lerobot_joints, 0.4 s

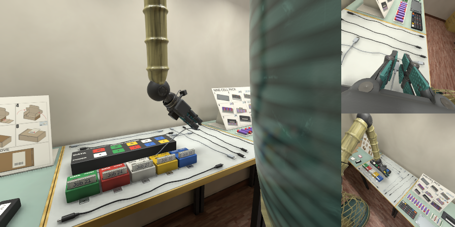R joints 122 0 -4 119 -68 -47 -5, 530 -417 914, -26 -70 -66, -93 36 -1, 15. Torso joints 750. Base. Camera 153 178 1096, 65 -74 -20, -75 -66 -2
{"j1.pos": 122.1, "j2.pos": 0.0, "j3.pos": -4.1, "j4.pos": 119.1, "j5.pos": -67.9, "j6.pos": -46.5, "j7.pos": -4.9, "grip.pos": 13, "t1.pos": 749.7, "forward.pos": 0.0, "left.pos": 0.0, "turn_left.pos": 0.0}

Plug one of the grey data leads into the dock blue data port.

{"j1.pos": 132.1, "j2.pos": 12.1, "j3.pos": -5.1, "j4.pos": 128.4, "j5.pos": -87.7, "j6.pos": -21.9, "j7.pos": -10.1, "grip.pos": 0, "t1.pos": 748.8, "forward.pos": 0.2, "left.pos": 0.0, "turn_left.pos": 0.0}
